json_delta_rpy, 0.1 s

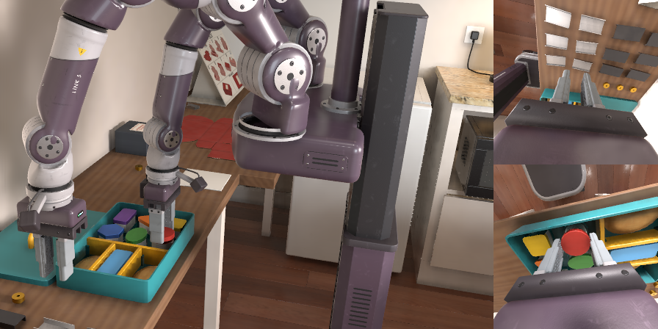R 293 95 61, 0 0 -100, 3 100 0, 52. L 360 424 147, -1 0 -100, 100 -1 -1, 24. Base. Camera -76 1163 669, 16 -92 -37, -98 -20 6

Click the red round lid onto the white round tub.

{"right": {"position": {"x": -0.3, "y": 0.0, "z": -2.4}, "rotation": {"roll": 0.5, "pitch": -0.2, "yaw": 0.0}, "grip": 0.44}}
